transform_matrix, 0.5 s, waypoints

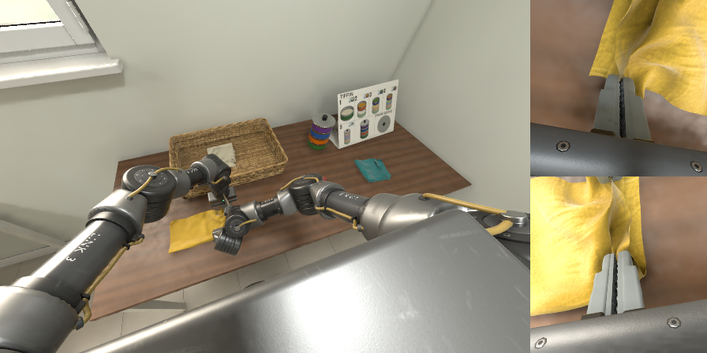R 445 32 20, 58 2 -82, 0 -100 -2, 2. L 542 25 18, 0 3 -100, 0 100 3, 2. Base. Camera 120 -23 784, 56 -19 -81, -32 -95 0
right matrix: 0.818 0.004 0.576 0.445 -0.005 -1.000 0.015 0.032 0.576 -0.015 -0.817 0.020; gripper: 0.002
left matrix: -1.000 -0.001 0.003 0.542 -0.001 0.999 0.035 0.025 -0.003 0.035 -0.999 0.018; gripper: 0.002
base: 0.000 0.000 0.000

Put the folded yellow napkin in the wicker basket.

right matrix: 0.818 0.004 0.575 0.445 -0.005 -1.000 0.015 0.033 0.575 -0.015 -0.818 0.020; gripper: 0.003
left matrix: -1.000 -0.001 0.003 0.541 -0.001 0.999 0.035 0.022 -0.003 0.035 -0.999 0.023; gripper: 0.016
